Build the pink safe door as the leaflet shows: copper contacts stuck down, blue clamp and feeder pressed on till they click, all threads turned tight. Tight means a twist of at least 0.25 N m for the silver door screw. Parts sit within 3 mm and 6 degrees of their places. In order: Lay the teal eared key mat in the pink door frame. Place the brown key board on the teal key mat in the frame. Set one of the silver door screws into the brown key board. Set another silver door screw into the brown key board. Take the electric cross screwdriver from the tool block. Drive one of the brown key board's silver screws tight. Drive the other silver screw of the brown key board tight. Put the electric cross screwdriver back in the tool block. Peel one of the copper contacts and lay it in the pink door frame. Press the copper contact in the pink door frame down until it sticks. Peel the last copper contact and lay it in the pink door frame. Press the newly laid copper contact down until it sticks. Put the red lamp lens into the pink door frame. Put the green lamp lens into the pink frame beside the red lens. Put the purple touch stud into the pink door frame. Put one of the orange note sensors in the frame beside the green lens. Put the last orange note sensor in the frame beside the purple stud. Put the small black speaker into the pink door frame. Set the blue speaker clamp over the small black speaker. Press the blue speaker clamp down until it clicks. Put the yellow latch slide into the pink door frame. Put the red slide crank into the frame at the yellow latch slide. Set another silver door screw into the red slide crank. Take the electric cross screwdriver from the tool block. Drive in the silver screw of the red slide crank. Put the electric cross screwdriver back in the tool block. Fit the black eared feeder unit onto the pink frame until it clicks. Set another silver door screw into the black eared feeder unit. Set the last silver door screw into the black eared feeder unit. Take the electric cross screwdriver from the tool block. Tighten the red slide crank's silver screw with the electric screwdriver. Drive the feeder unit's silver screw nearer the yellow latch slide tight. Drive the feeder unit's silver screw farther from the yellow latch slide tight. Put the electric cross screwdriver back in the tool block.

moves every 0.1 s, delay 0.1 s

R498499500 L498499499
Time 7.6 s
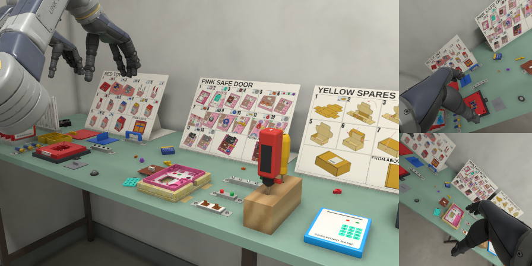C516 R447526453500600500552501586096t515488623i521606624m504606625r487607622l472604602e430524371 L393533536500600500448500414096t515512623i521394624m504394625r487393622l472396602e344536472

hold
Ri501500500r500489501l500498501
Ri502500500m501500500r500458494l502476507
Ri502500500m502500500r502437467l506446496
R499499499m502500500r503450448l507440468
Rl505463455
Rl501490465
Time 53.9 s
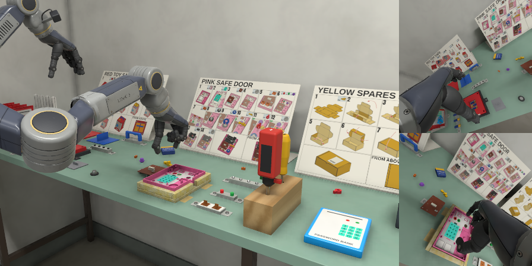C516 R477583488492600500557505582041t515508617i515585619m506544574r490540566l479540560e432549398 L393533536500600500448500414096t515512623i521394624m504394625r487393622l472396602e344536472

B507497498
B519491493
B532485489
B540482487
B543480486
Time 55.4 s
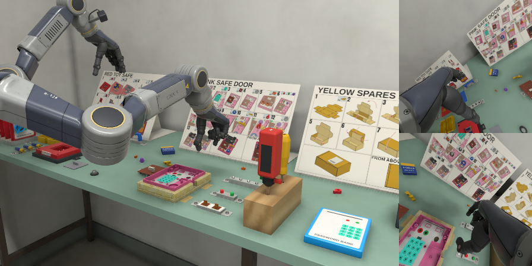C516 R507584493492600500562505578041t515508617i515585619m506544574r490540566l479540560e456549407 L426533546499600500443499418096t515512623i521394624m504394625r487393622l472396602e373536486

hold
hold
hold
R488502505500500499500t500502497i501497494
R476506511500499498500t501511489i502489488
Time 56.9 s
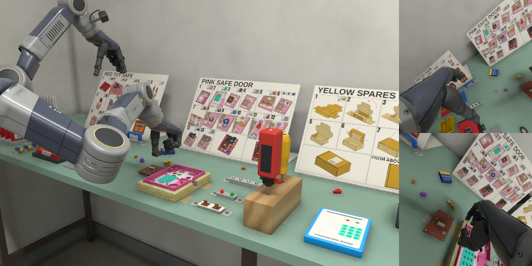C516 R472597510500600500559500581011t517528606i518564607m506543574r490540566l479539560e451561411 L426533546500600500443500418096t515512623i521394624m504394625r487393622l472396602e373536486

Rt500502499i500498499m500501500r499500500l500501500
R499498500t500498501i499503502r500500501l500500501
Rm500500502
hold
hold
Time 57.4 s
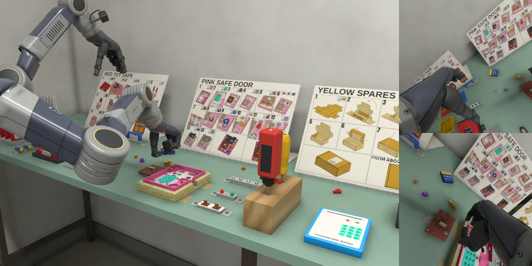C516 R472597510500600500558500581009t517529606i518564608m506544574r490540566l478539560e451561411 L426533546500600500443500418096t515512623i521394624m504394625r487393622l472396602e373536486

hold
hold
R489506504e499501503
R480513509e497505507
R476519511500499499500e494510509
R477521510e493512508
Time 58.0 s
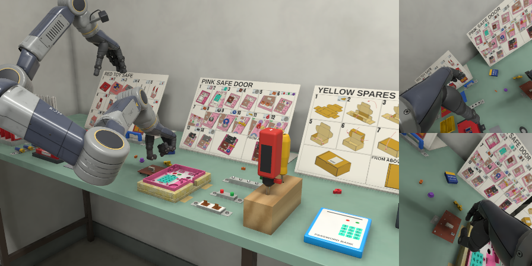C516 R464603513501600499558500582010t517529606i518564608m506543574r490540566l478539560e450563413 L426533546500600500443500418096t515512623i521394624m504394625r487393622l472396602e373536486

R485519506e494510505
R494514502e496507502
R498509500e497504500
R499504500
hold
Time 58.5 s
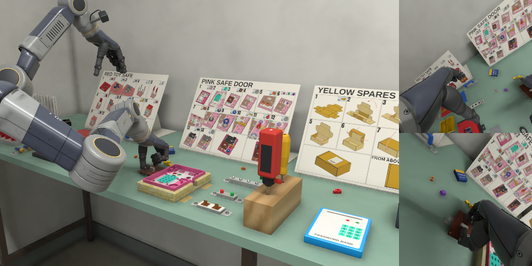C516 R462609515501600500558500582010t517529606i518564608m506543574r490540566l478539560e448567414 L426533546500600500443500418096t515512623i521394624m504394625r487393622l472396602e373536486

R499500499
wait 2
R498500500
R498501500
R498502500501499500500
hold
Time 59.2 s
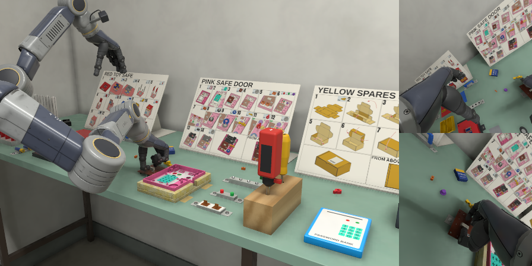C516 R462610515501600500557500582010t517529606i518564608m506543574r490540566l478539560e447567414 L426533546500600500443500418096t515512623i521394624m504394625r487393622l472396602e373536486

R498500500
hold
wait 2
Rt500505500i501495500
hold
Ri500495500
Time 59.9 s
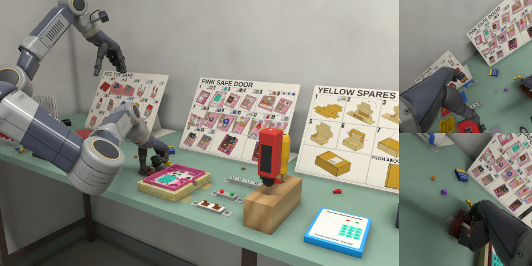C516 R462610515500600501557499582005t517532606i518561608m506543574r490540566l478539560e447568414 L426533546500600500443500418096t515512623i521394624m504394625r487393622l472396602e373536486

Rt500502500i500495500
Ri500495500
Rt500502500i501495500
Rt500503500i501495499
Rt500500499i500499499
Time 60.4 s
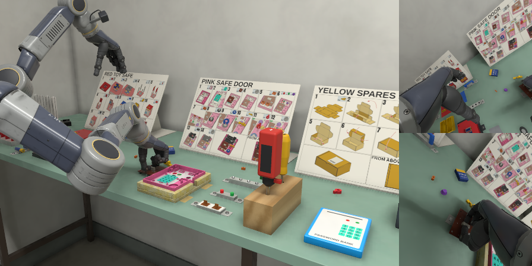C516 R462610515500600501557499582000t517535607i519555608m506543574r490540566l478539560e447568414 L426533546500600500443500418096t515512623i521394624m504394625r487393622l472396602e373536486

Rt501503498i501497497m500500498r500500498l501500498
Rt501506497i501494496m500500497r500500497
Rt501507497i501493496m500500497r500500497l501500497
Rt501507497m500500497r500500497l501500497
Ri502492496m500500497r500500497
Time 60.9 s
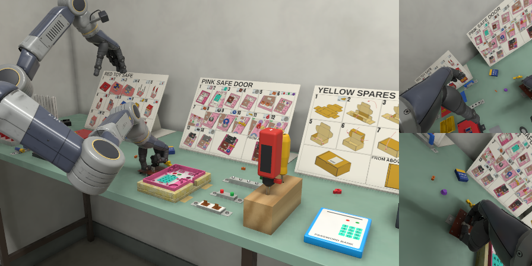C516 R462610515500600501557499582000t518535606i519554608m506544570r490540562l479539556e447568414 L426533546500600500443500418096t515512623i521394624m504394625r487393622l472396602e373536486

Rm500500497r500500497l501500498
Rm500500497r500500497l500500498
hold
Rt500508496m500500497r500501497l500500498
hold
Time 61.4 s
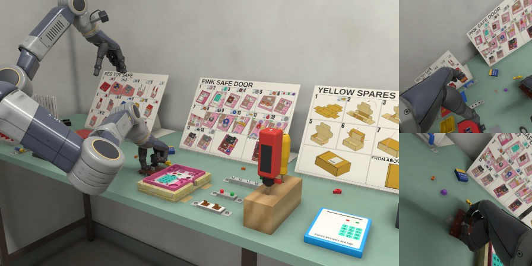C516 R462610515501600501557499582000t518535606i521554608m506544566r490540559l479539554e447568414 L426533546500600500443500418096t515512623i521394624m504394625r487393622l472396602e373536486

R499499500m500500497l500501498
hold
R499498500t501507497m500501498r500501499l500501499
R499497499
R499495499
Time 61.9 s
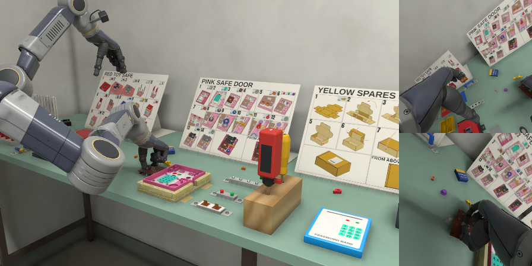C516 R462610515500600501557499582000t518536606i521554608m506544563r490541557l478540552e447567414 L426533546500600500443500418096t515512623i521394624m504394625r487393622l472396602e373536486

R499491500r499501499l500501499
R499486500
R499478498
R501469495e509486500
R506468486e509485492
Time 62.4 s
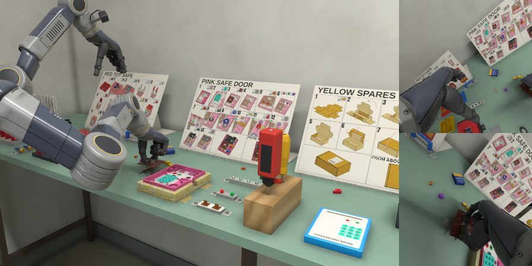C516 R462600514501600501557499582000t518536606i521554608m506545563r490542556l478541551e450564414 L426533546500600500443500418096t515512623i521394624m504394625r487393622l472396602e373536486

R513472474e506489481
R518481465500500501500e501495471
R521493459e495500465
R521501459
R519506462
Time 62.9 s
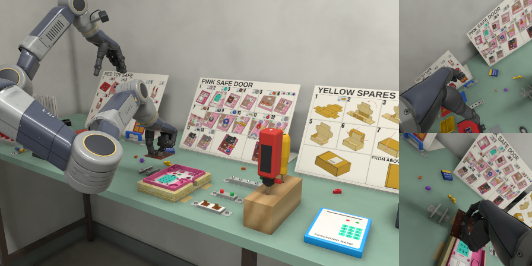C516 R472593495500600501557499582000t518536606i521554608m506545563r490542556l478541551e449562397 L426533546500600500443500418096t515512623i521394624m504394625r487393622l472396602e373536486

R514511471
R507515485
R501516496t502507497r500501500
R499513500
R499508500
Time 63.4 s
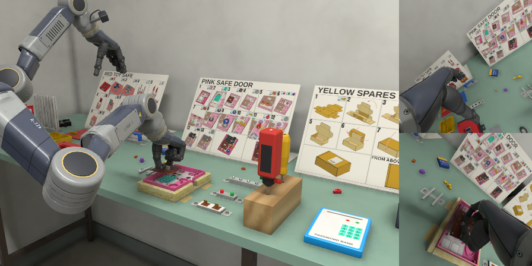C516 R476600487500600501557500582000t518536606i521554608m506545563r490543556l478541551e444566391 L426533546500600500443500418096t515512623i521394624m504394625r487393622l472396602e373536486

Re501499500
R499501500
hold
hold
hold
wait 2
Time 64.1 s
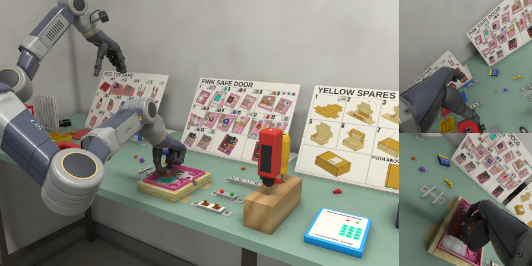C516 R476602488500600501557500582000t518536606i521554608m506545563r490543556l478541551e444566391 L426533546500600500443500418096t515512623i521394624m504394625r487393622l472396602e373536486

R498501499501503498500
R498504498501504496500
R498506498502504496500
R498506498502504496500
R499503499501503497500t503507497
